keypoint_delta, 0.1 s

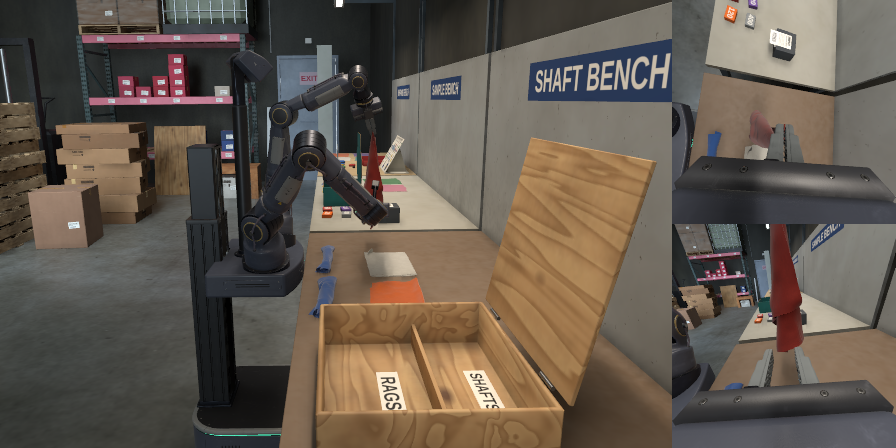R 125 382 1838, 5 15 99, 100 0 -5, 30. L 137 122 2018, 26 87 43, 96 -29 1, 2. Base. Camera 1374, 0 23 97, 100 1 0

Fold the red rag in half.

R500500500 L500500500495501500504499500 B500500500
